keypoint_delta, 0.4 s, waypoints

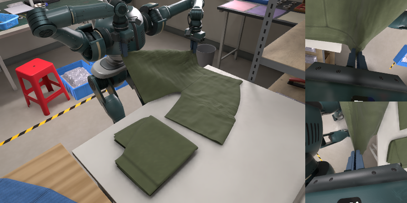R -153 501 973, 0 100 1, 70 1 -72, 3. L 211 627 1221, -1 100 1, -68 -1 73, 7. Base. Camera 1525, -3 63 77, 100 4 0

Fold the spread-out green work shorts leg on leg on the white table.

R526484474495500504501501498 L515479484503501500497501506
